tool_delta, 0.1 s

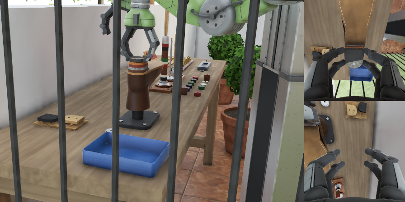R -123 127 1261, -30 95 -1, -92 -28 27, 60, tips 18 -42 147, 18 33 146, -18 34 146, -18 -33 146. L -35 180 1121, 0 100 0, 96 0 -27, 43, tips 18 29 147, 18 -30 146, -18 -30 146, -18 28 146. Base. Camera 1195, 1 28 96, 100 -4 0

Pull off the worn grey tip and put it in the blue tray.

R500500500500500500508i500509501m500509501r500491501 L500500498500500500485t500484495i500522494m500522493r500479493
